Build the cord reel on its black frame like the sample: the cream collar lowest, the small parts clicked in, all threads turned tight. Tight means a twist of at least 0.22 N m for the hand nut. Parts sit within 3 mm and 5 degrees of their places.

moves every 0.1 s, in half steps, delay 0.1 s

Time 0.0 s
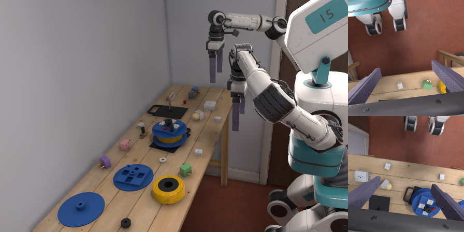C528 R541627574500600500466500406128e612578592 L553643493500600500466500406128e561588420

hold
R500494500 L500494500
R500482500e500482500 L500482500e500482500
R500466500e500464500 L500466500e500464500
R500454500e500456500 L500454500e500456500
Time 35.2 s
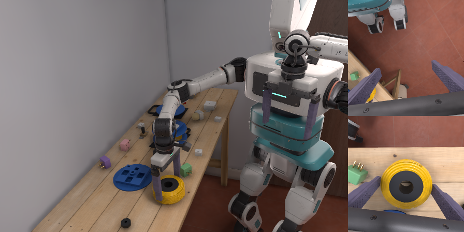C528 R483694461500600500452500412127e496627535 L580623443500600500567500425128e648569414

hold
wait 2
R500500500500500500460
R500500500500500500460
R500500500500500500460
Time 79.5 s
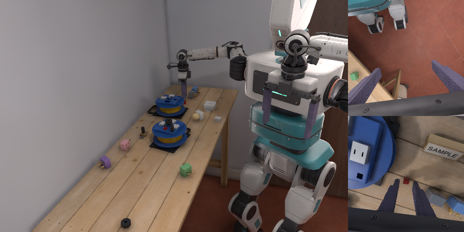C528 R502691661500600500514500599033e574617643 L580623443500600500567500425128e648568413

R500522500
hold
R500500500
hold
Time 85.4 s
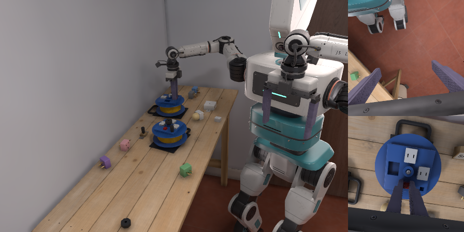C528 R488678630500600500532500595015e562608642 L580623443500600500566500425128e648569414

R500504500
R500510500500500502510
R500508500
R500502500500500500500
hold
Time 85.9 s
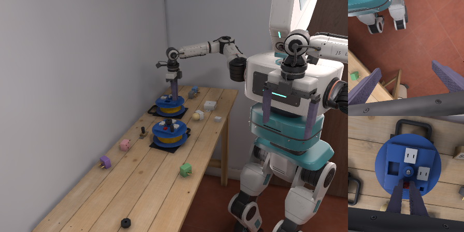C528 R488679630500600500532500595015e563608642 L580623443500600500566500425128e648569414

R500498500e498504500
R500482500e498502500
R500466500e500498500
R500452500e502494500
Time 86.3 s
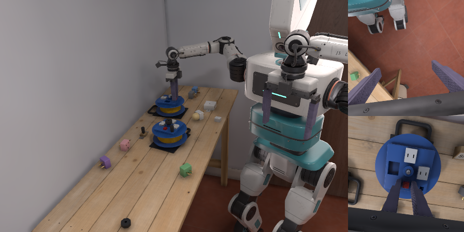C528 R488677630500600500532500595025e562609642 L580623443500600500567500425128e648569414

R500444500
R500452500
R500468500
R500484500
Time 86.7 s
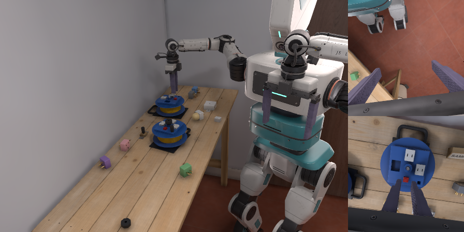C528 R488667630500600500532500595025e562606642 L580623443500600500566500425128e648568414

hold
hold
hold
R500500500 B500500497
B500500486
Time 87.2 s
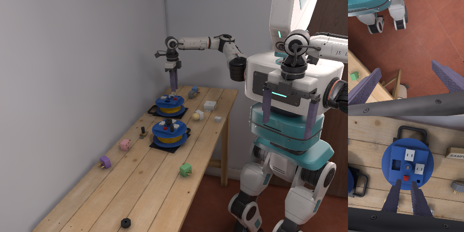C528 R488664630500600500532500595025e562606642 L580623443500600500566500425128e648568414

B500500471
R502500502 B500500457
R502500504 L498500502 B500500446
B500500438
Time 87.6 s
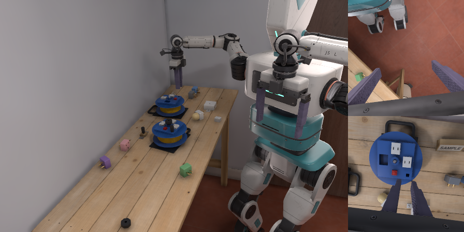C528 R495664638500600500538500593025e571606646 L574623445500600500562500421128e638568411

B500500432
B500500430
B500500432
B500500437
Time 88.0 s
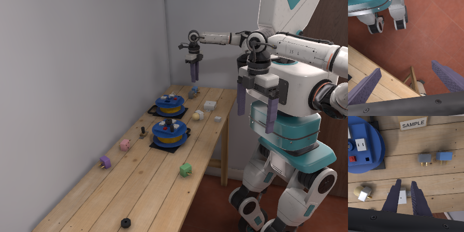C528 R523664663500600500558500582025e597606653 L557623457500600500543500410128e613568410

B500500445
B500500456
B500500469
R498500498 B500500484
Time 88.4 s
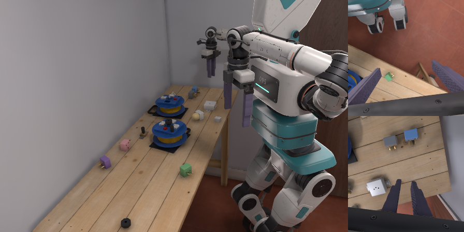C528 R547664677500600500571500571025e618606654 L545623468500600500526500404128e593568412

R496500498 L502500498
B500500499
R500500500 L500500498 B500500497
B500500495
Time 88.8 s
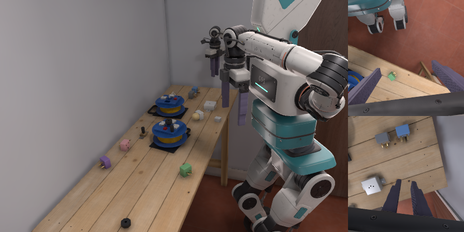C528 R551664678500600500573500569025e622606654 L544623470500600500524500403128e590568412

B500500494
B500500492
B500500490
B500500489
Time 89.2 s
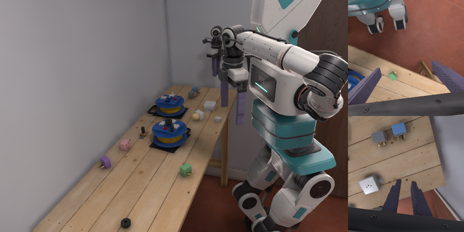C528 R554664680500600500574500567025e624606654 L542623471500600500522500402128e587569413

B500500488
B500500487
B500500486
B500500485
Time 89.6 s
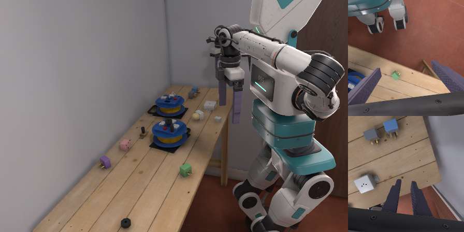C528 R560664682500600500577500564025e629606654 L540623474500600500518500402128e583569414

B500500484
B500500483
B500500483
B500500483
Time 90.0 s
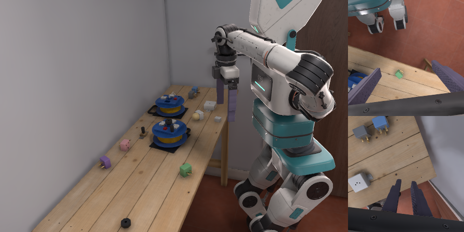C528 R568664685500600500580500560025e635606653 L538623478500600500513500401128e578569416

B500500483
B500500483
B500500484
B500500484
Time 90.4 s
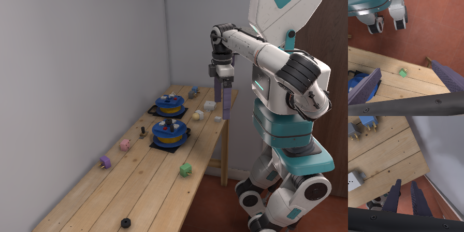C528 R575664687500600500583500556025e642606652 L535623482500600500508500400128e572569418

B500500484
B500500485
B500500486
B500500487
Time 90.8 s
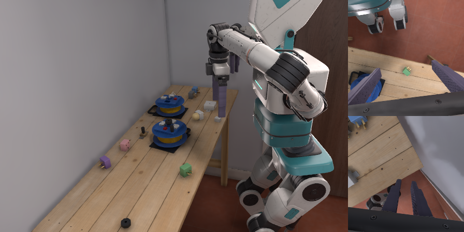C528 R583664689500600500585500552025e648606650 L533623486500600500503500400128e566568420

B500500488
B500500489
B500500491
B500500492
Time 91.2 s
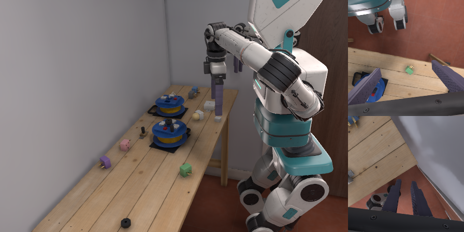C528 R590664690500600500587500549025e652606649 L531623490500600500499500400128e562568422

B500500494
B500500495
B500500497
hold
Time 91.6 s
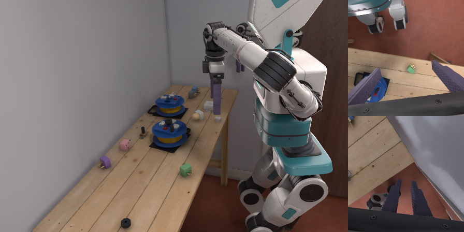C528 R593664690500600500588500547025e655606648 L531623491500600500497500400128e560568423

B500500499
B500500498
B500500496
B500500495
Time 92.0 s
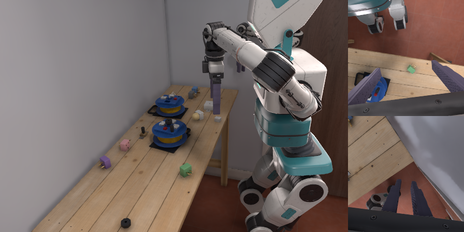C528 R594664690500600500589500546025e655606648 L530623492500600500497500400128e559569424

B500500494
B500500493
B500500492
B500500492
